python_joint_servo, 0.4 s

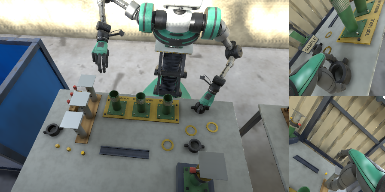R joints 48 121 -34 128 81 -20 37, 495 -371 390, 47 5 -88, 88 9 47, 79, tips 15 0 124, 24 93 125, 6 94 126, -10 40 66, -21 39 59. L joints 1 46 -10 120 46 -60 -6, 437 223 34, 0 0 -100, -84 54 0, 68, tips 15 -6 125, 24 -89 125, 6 -89 125, -10 -40 58, -21 -41 53. Torso joints 209. Base. Camera 1138 -53 1074, -58 -9 -81, -14 99 -1
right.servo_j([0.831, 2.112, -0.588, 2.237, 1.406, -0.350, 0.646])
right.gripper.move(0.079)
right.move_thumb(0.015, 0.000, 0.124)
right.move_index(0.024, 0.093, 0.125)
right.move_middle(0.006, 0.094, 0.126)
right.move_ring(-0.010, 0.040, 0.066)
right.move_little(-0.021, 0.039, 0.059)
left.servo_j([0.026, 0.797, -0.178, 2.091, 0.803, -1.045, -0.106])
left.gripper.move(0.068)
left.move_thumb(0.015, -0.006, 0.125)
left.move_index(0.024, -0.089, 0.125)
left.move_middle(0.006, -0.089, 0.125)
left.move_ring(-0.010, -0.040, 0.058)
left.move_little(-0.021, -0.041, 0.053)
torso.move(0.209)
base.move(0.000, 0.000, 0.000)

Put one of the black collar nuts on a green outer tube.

right.servo_j([0.832, 2.112, -0.590, 2.237, 1.406, -0.349, 0.646])
right.gripper.move(0.078)
right.move_index(0.023, 0.093, 0.125)
right.move_little(-0.021, 0.040, 0.059)
left.servo_j([0.243, 0.811, -0.198, 2.174, 0.928, -1.270, -0.087])
left.gripper.move(0.053)
left.move_thumb(0.018, -0.048, 0.115)
left.move_index(0.022, -0.067, 0.123)
left.move_middle(0.006, -0.068, 0.121)
left.move_ring(-0.010, -0.041, 0.056)
left.move_little(-0.021, -0.042, 0.051)
